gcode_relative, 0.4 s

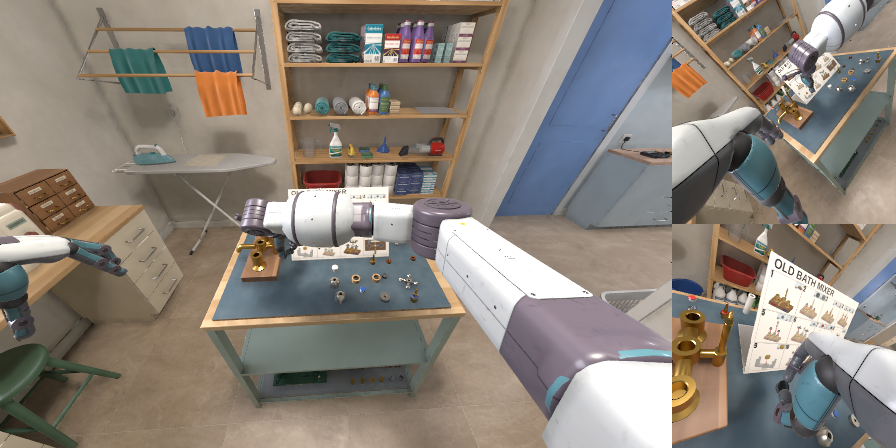R 739 29 145, -1 0 -100, 70 -71 -1, 5, tips 24 40 134, 27 74 135, 9 55 79. L 475 422 346, 0 0 -100, -87 50 0, 119, tips 21 14 152, 30 -130 154, 6 -130 154. Base. Camera 126 -16 706, 79 -15 -59, -18 -98 0

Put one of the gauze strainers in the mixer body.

T1 G91 G1 X35.6 Y87.8 Z1.4 A0.4 B0.0 C-0.8 S0.0
T1 M100 (thumb) 1.2 1.0 -0.5
T1 M100 (middle) 0.0 1.0 -0.9
